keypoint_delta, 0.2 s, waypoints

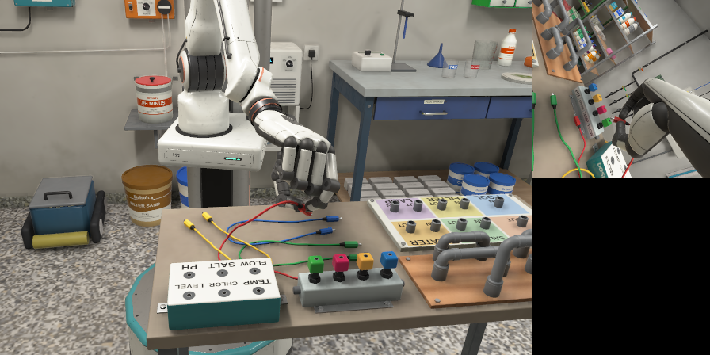R 79 407 701, 0 84 -54, 69 -38 -61, 0, tips 24 52 154, 26 78 156, 9 64 89, -14 61 79, -31 59 72. Base. Camera 547, 1 43 90, 100 -3 0

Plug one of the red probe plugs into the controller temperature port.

R488502495495485478499486483t503517491i504484491m500500500r500500500l501500500
